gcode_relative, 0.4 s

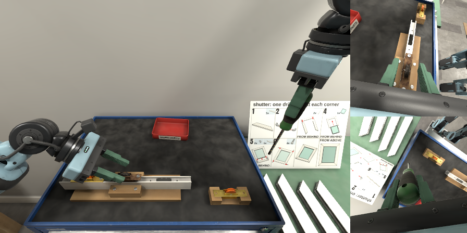R 408 -265 281, -1 -1 -100, -69 73 0, 33. L 371 147 98, 0 -76 -65, -100 1 -2, 40. Base. Head 0 38. Camera 121 0 479, 79 0 -61, 0 -100 0

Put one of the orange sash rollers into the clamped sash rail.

T1 G91 G1 X0.0 Y0.0 Z0.0 A0.0 B0.0 C0.0 S1.4
T2 G91 G1 X-1.8 Y-14.2 Z17.7
